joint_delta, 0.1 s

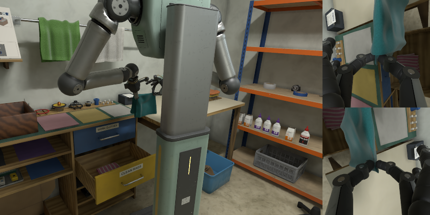R joints -26 16 1 134 -48 -54 59, 407 -144 970, 57 33 -75, 80 -1 61, 0, tips 0 -12 144, 23 78 145, 0 6 144, -23 78 145. L joints 7 33 -63 126 10 -64 54, 404 -8 961, 56 -37 -74, -80 1 -60, 1, tips 0 11 144, 23 -78 145, 0 -8 145, -23 -78 145. Torso joints 894. Base. Camera -787 544 1286, 81 -51 -29, -52 -85 6

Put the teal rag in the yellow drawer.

R500501501499499501501499t500507497i500499500m500494498r500499500 L501499499499501499499499t500495498i500500500m500508497r500500500 B485551543
